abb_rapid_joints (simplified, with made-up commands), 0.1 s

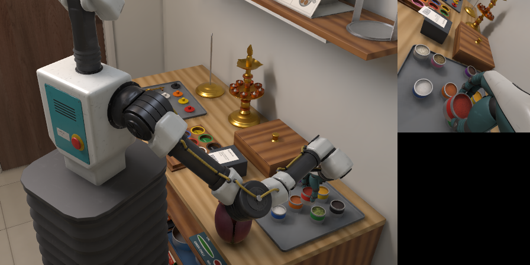R joints 16 49 80 76 -76 -54, 457 -466 937, 0 0 -100, 71 71 0, 43, tips 15 17 125, 23 75 126, 5 74 125, -10 43 55, -22 42 51. Torso joints 447. Base. Camera -671 -849 1924, 67 50 -56, 61 -79 2
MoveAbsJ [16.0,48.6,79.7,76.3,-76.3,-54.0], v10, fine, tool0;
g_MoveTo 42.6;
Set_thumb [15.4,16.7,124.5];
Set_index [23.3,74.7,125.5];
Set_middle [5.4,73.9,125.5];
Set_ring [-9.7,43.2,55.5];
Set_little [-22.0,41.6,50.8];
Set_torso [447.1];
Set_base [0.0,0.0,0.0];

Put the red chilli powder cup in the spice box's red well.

MoveAbsJ [16.0,48.5,79.7,76.3,-76.4,-54.0], v100, fine, tool0;
g_MoveTo 28.2;
Set_thumb [16.3,39.4,120.4];
Set_index [22.1,63.9,123.5];
Set_middle [5.4,63.3,122.4];
Set_ring [-9.8,43.4,55.3];
Set_little [-21.6,41.6,50.8];
Set_base [0.0,0.0,2.2];
